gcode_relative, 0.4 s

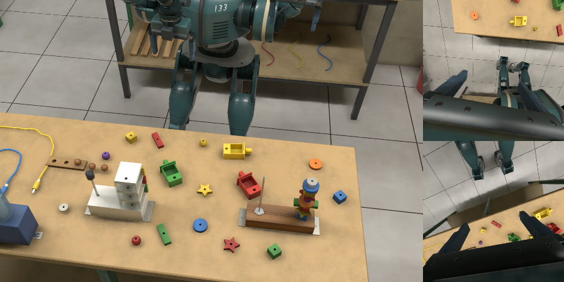R 352 -28 254, 0 0 -100, 0 100 0, 110. L 272 315 376, 0 0 -100, 0 -100 0, 110. Base. Camera 1402 396 1114, -64 -18 -75, -28 96 0

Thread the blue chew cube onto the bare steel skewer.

M100 (base) 2.6 3.6 0.8
